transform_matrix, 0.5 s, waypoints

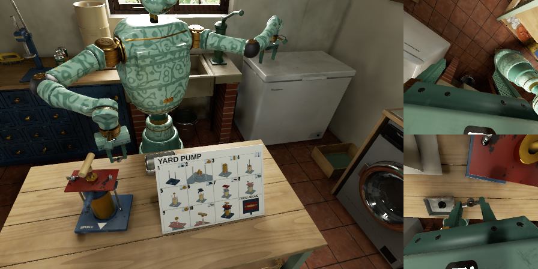R 449 -393 216, 1 0 -100, -16 -99 -1, 39. L 232 677 313, 0 0 -100, 0 -100 0, 110. Base. Camera 1117 -520 850, -60 48 -64, 59 80 4
right matrix: 0.987 -0.158 0.014 0.449 -0.158 -0.987 0.003 -0.393 0.013 -0.005 -1.000 0.216; gripper: 0.039
left matrix: 1.000 0.002 -0.001 0.232 0.002 -1.000 0.001 0.677 -0.001 -0.001 -1.000 0.313; gripper: 0.110
base: 0.000 0.000 0.000

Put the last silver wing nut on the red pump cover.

right matrix: 0.999 -0.035 0.015 0.528 -0.035 -0.999 0.006 -0.433 0.015 -0.007 -1.000 0.282; gripper: 0.000
left matrix: 1.000 0.002 -0.001 0.232 0.002 -1.000 0.000 0.677 -0.001 0.000 -1.000 0.313
